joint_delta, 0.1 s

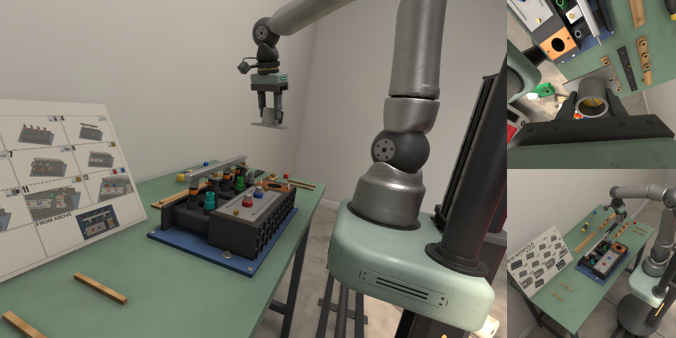R joints 39 1 33 116 -16 69 -66, 395 -97 282, -11 -24 -97, 92 -40 0, 51. Torso joints 544. Base. Camera 135 655 311, 35 -90 -26, -91 -39 12

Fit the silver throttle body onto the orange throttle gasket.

R456482532531510500558490
